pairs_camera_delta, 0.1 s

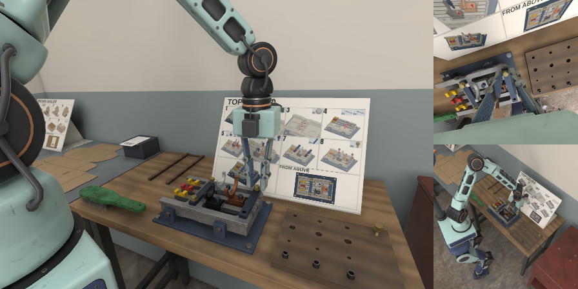R 101 89 549, 7 94 34, 88 11 -47, 22. Base. Camera 360, -6 -94 -34

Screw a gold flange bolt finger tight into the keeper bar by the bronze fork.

rotation rx=-2.3 ry=-27.2 rz=-9.7 | base forward=+0 left=+0 turn_left=+0.0
